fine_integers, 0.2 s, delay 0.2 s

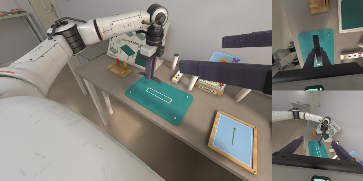R 395 52 347, 35 83 -42, 93 -34 10, 128. L 536 256 101, 0 1 -100, 100 0 0, 25. Base. Camera 134 47 462, 55 41 -73, 59 -81 0
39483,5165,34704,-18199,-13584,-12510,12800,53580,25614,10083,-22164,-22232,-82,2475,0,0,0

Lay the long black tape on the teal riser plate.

39480,5155,34703,-18192,-13582,-12511,12800,53287,18931,8155,-22267,-22129,-77,0,-13,-10,-1
